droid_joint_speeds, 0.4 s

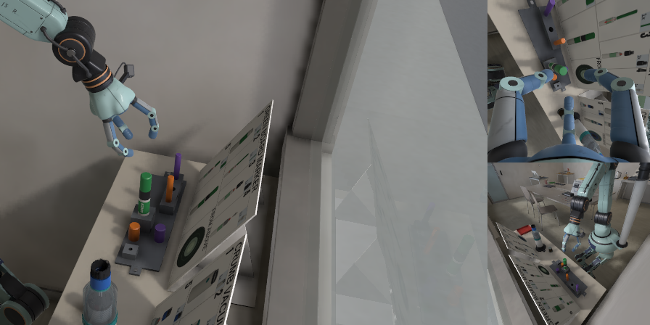R joints -31 -11 124 -7 27 56, 370 228 248, 40 28 -87, 87 -40 27, 55, tips 0 -36 146, 31 18 147, -31 18 146. Torso joints 145. Camera 997 -640 1036, -31 73 -61, 86 49 15

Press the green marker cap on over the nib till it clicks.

[0.00, -0.46, 0.57, -0.08, -0.73, 0.08, 0.61, 0.000, 0.000, 0.000, 0.000, 0.000, 0.000, 0.000, 0.000, 0.000, 0.000]
